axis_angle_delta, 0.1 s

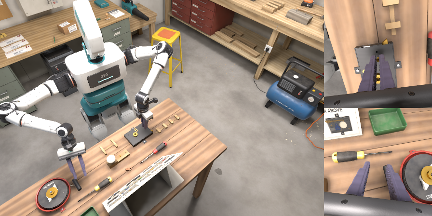R 532 -365 984, 56 -14 -82, -24 -97 1, 39. L 433 93 953, 0 0 -100, 99 11 0, 8. Base. Camera 1171 -279 2103, -53 36 -77, 56 83 0

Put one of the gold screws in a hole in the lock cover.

right position: 0.0 0.0 -0.1; rotation: -0.39 0.61 -0.69 0.1
left position: -0.4 1.0 -1.9; rotation: 0.26 0.21 0.94 2.1; gripper: 0.0
base: 0.0 0.0 0.0
